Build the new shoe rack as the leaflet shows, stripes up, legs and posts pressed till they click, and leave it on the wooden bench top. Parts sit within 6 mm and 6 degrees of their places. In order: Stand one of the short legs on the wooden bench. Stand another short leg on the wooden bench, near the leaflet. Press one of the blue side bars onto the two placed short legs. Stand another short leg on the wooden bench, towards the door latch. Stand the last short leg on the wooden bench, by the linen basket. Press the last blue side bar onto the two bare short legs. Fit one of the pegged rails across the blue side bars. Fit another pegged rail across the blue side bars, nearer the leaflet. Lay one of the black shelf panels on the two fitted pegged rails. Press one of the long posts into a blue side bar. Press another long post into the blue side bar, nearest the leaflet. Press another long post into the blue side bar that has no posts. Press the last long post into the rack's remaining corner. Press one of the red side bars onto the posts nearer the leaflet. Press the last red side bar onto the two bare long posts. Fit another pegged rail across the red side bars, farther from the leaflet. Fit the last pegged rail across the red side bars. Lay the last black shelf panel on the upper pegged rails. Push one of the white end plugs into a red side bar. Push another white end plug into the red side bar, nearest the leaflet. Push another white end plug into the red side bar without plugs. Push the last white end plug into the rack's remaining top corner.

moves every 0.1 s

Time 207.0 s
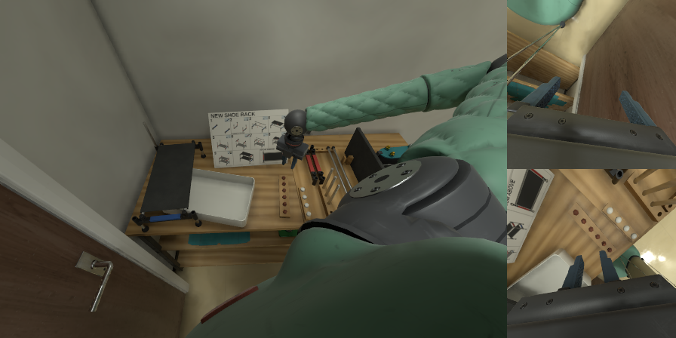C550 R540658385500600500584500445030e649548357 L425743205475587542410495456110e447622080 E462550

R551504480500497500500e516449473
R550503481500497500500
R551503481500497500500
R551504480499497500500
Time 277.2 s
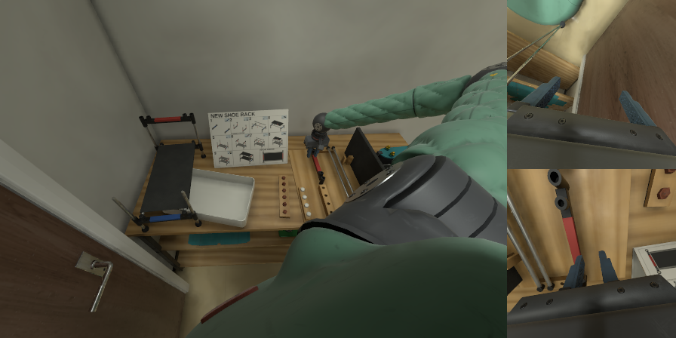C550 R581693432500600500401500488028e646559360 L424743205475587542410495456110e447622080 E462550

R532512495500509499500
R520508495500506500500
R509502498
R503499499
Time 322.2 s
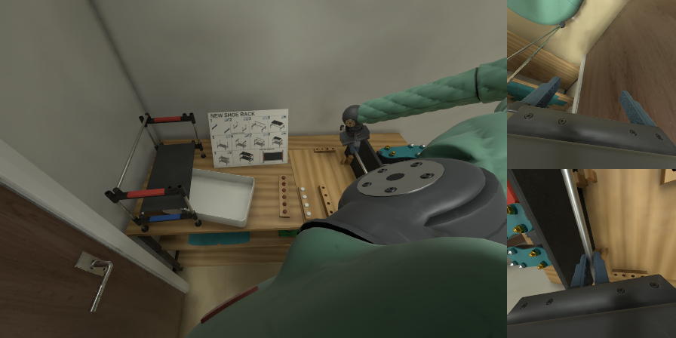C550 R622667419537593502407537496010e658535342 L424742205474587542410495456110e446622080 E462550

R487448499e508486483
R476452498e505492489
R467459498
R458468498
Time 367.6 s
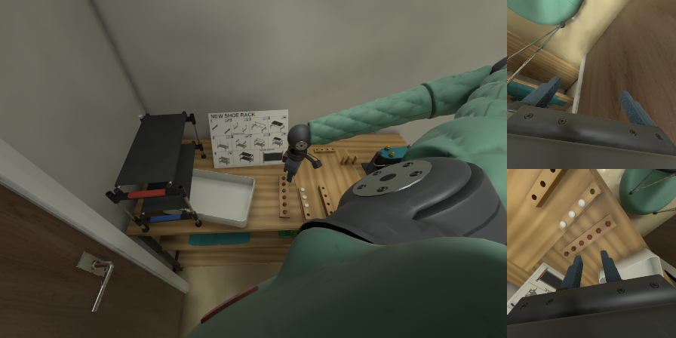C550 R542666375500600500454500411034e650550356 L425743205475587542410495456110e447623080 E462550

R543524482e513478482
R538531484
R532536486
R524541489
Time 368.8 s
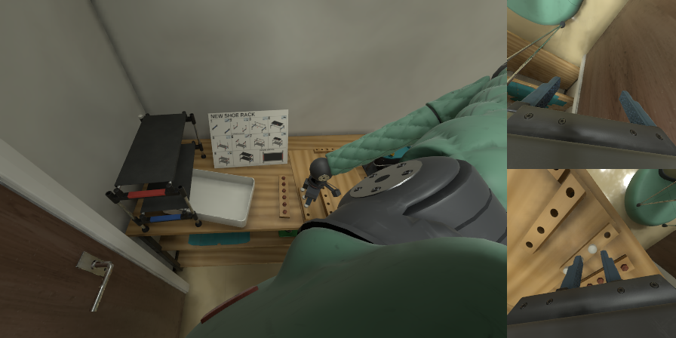C550 R564695366500600500454500411034e651551355 L425743205475587542410495456110e447623080 E462550

hold
R498499500
R497499500
hold
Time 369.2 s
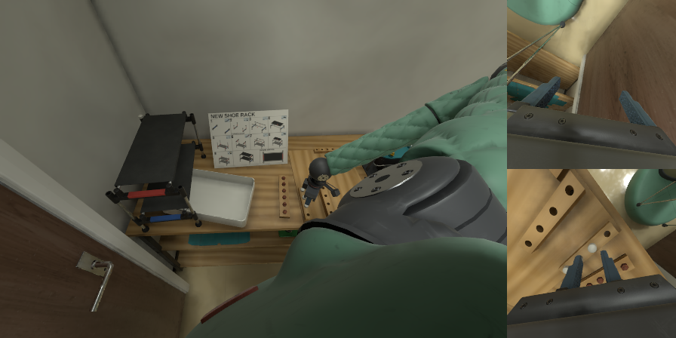C550 R563695366500600500454500411034e651552355 L425743205475587542410495456110e447623080 E462550

hold
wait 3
R499506498
R499515498
R499521499
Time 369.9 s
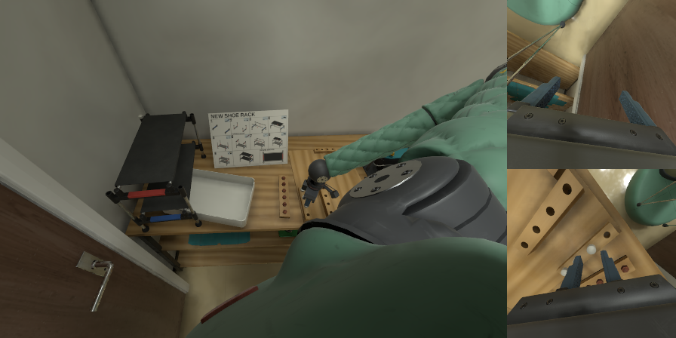C550 R563699366500600500454500411034e650554357 L425743205475587542410495456110e447623080 E462550

R500521499
R500518498
R500513499
R499506499
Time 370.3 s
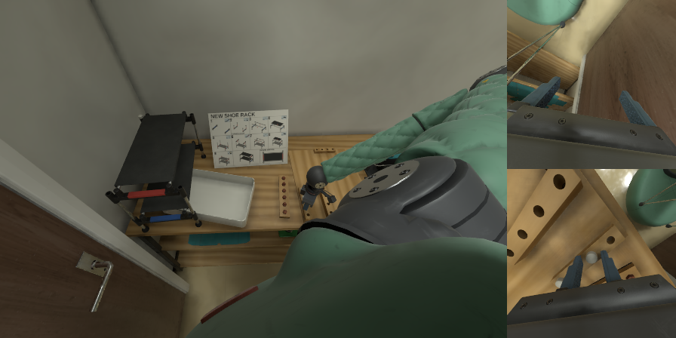C550 R563707366500600500454500411034e648560358 L425743205475587542410495456110e447623080 E462550

hold
hold
hold
hold
R500499499500500500466
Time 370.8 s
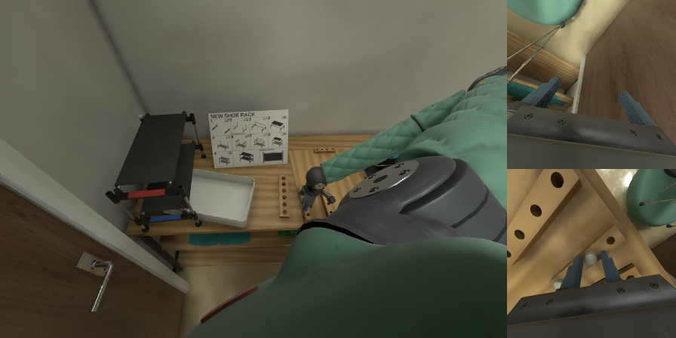C550 R563708366500600500454500411034e648561359 L425743205475587542410495456110e447623080 E462550

hold
hold
hold
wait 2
R500488499
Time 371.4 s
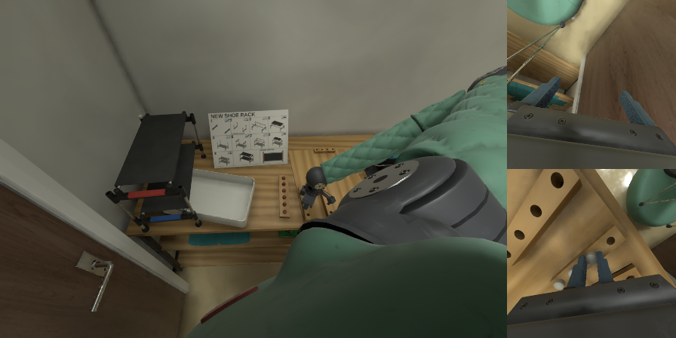C550 R563707366500600500454500411019e648561359 L425743205475587542410495456110e447623080 E462550

R499477500
R494470502500499500500
R488469506500498500500
R476472514500497500500
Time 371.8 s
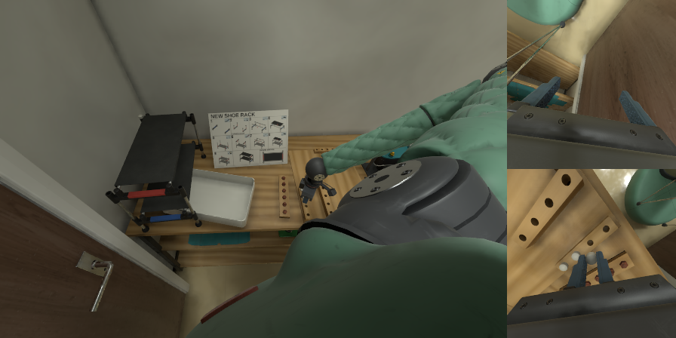C550 R559695368500600500455500410019e650554357 L425743205475587542410495456110e447623080 E462550

R466477521500496500500
R459479525500495500500
R457479526500495500500
R456478527500495500500
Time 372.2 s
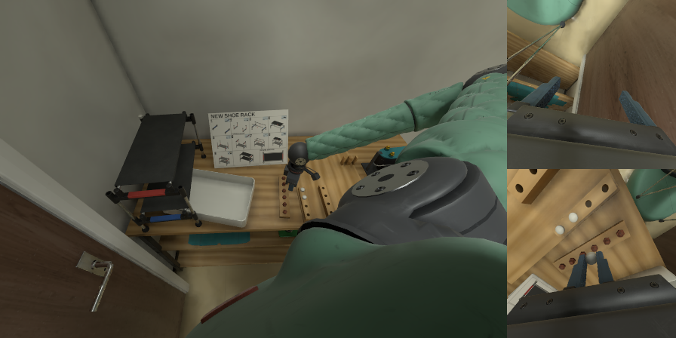C550 R542686380500600500462500407019e646561361 L425743205475587542410495456110e447623080 E462550

R457478526501495500500
R457478525501495500500
R457478526500495500500
R456478526500494500500e474519521
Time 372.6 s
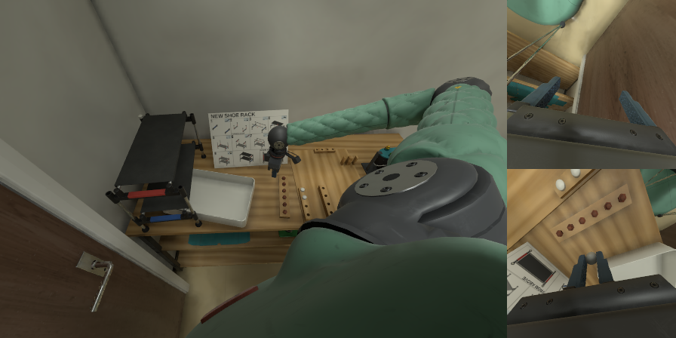C550 R523677392500600499470500405019e637572368 L425743205475587542410495456110e447623080 E462550

R457478526501494500500e472518521
R456476526501495500500
R456477526500495500500
R457477526500495500500
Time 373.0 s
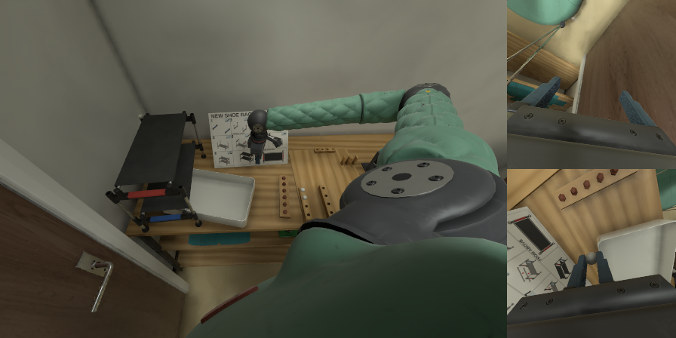C550 R504667403500600500478500403019e624580377 L425743205475587542410495456110e448622080 E462550

R456477526501495500500
R457477526501495500500
R457478525501494500500
R457478525500494501500e459509519
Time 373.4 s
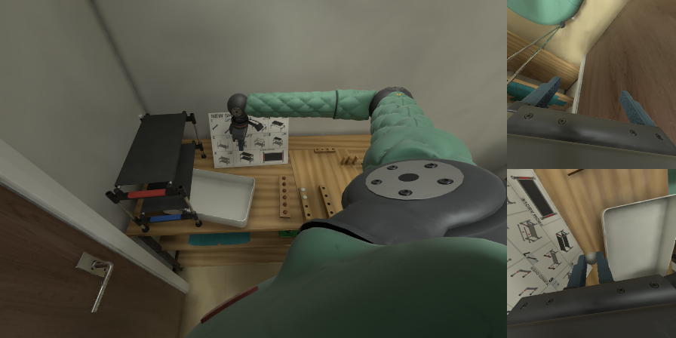C550 R485658415500600500486500401019e608587385 L425743205475587542410495456110e448622080 E462550

R456477525500495500500e457506519
R456476526501495500500e456505518
R457477526501495500500
R458478525501495500500
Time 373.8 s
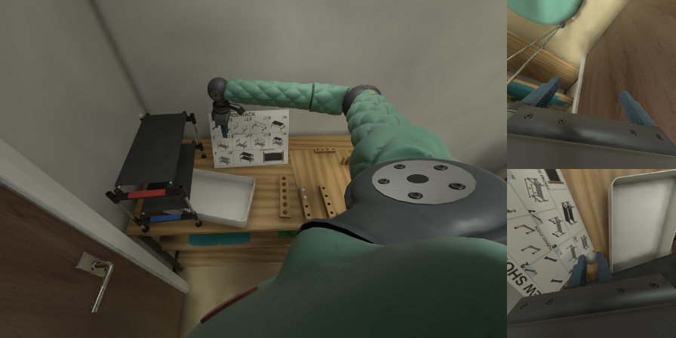C550 R466649427500600500494500400019e590589393 L425743205475587542410495456110e448622079 E462550

R456477526501494500500
R458478525501495500500
R457477525500495500500
R457477525500495500500e449492511
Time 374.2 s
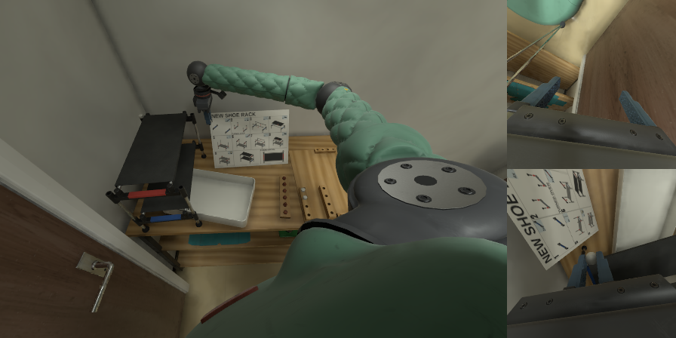C550 R447640439501600499502499400019e569589398 L426743205475587542410495456110e449622079 E462550

R458477525501495501500
R459477525501495501500
R462480522501495500500
R472484516501496500500
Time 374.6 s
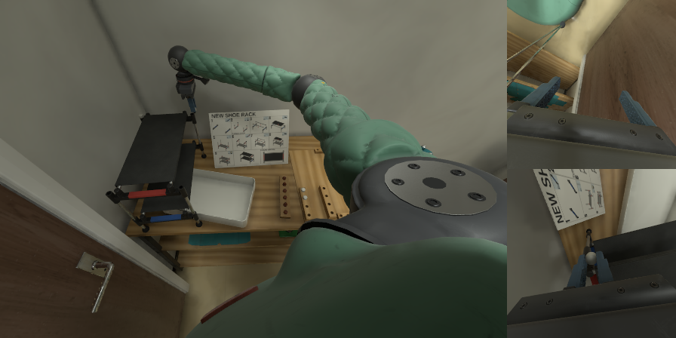C550 R430631450501600499510499400019e548585402 L426743204475587542410495456110e450622079 E462550

R482489510
R493494505501499500500
hold
R502498499
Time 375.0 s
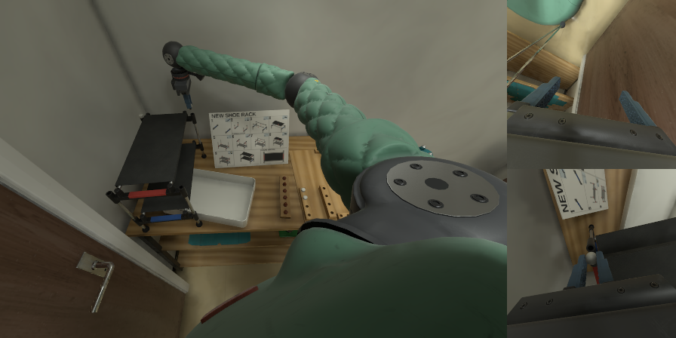C550 R427629452501600500511500401019e543584402 L426743204475587542410495456110e450622079 E462550

hold
R500499499
hold
hold
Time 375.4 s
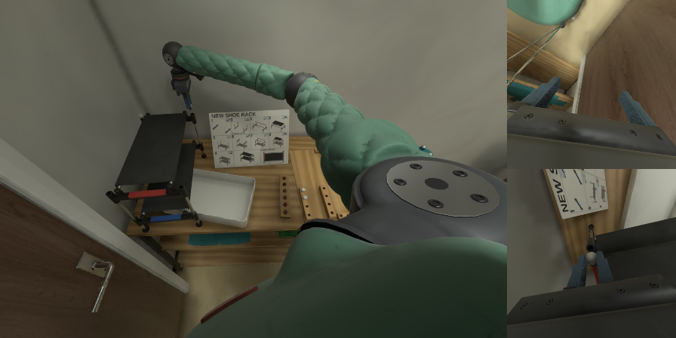C550 R427629452501600500511500401019e542584402 L426743204475587542410495456110e450622079 E462550

hold
hold
R502499499
hold
hold
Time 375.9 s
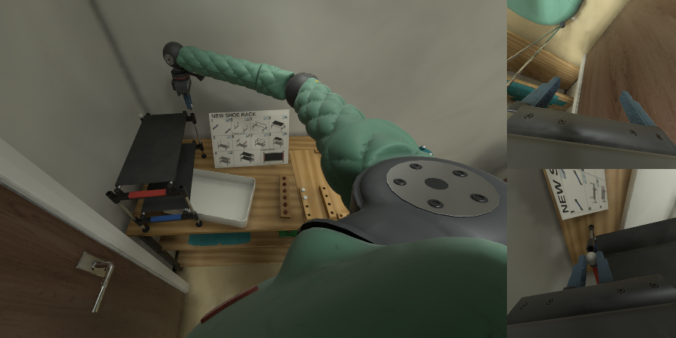C550 R427630452501600500511500401019e543584402 L426743204475587542410495456110e450622079 E462550

hold
hold
hold
R501497498
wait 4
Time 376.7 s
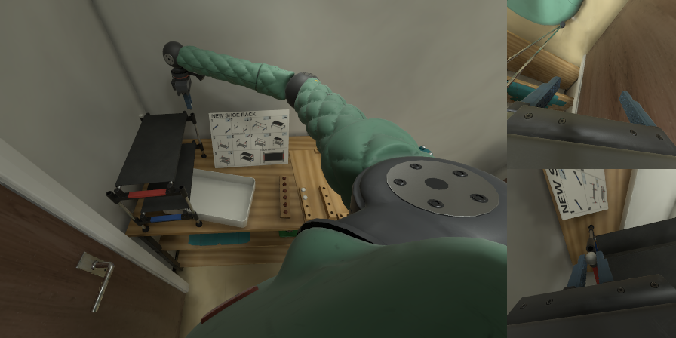C550 R427629452501600500511500401019e543584402 L426743204475587542410495456110e450622079 E462550

hold
hold
R501505500
R501512500
R500514500
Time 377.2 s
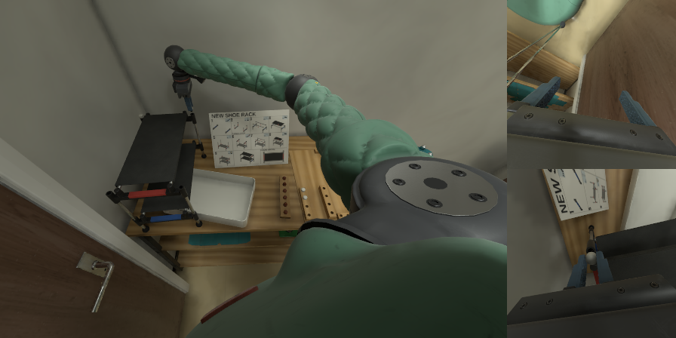C550 R427633452501600500511500401019e543585402 L426743204475587542410495456110e449622079 E462550

R500511500
R501509499
R502508499
R501508499e497502499
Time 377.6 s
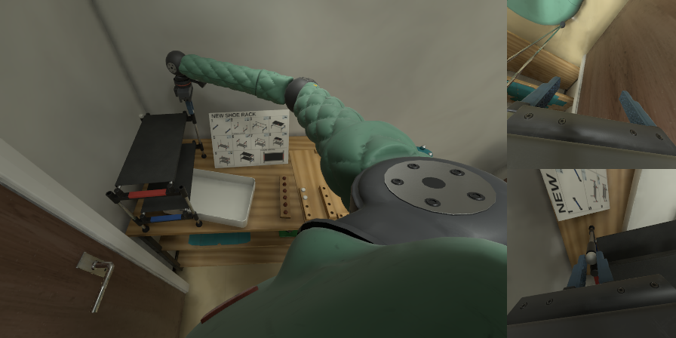C550 R427638452501600500511500401019e543587401 L426743204475587542410495456110e450622079 E462550

R501509499e496502499
R501511499e496503499
R501513499499500500500e496506498
hold
